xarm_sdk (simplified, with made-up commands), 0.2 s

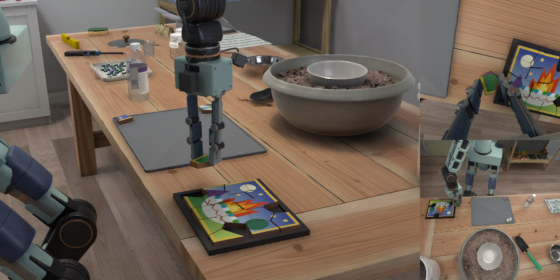R 457 -125 74, 0 -1 -100, 68 -74 0, 35. Base. Camera 358 -1178 510, 9 93 -37, 99 -11 -3
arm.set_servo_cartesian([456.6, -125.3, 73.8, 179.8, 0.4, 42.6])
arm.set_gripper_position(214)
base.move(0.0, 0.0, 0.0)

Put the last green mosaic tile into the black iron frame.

arm.set_servo_cartesian([441.9, -160.4, 67.8, 179.4, 0.2, 26.6])
arm.set_gripper_position(166)
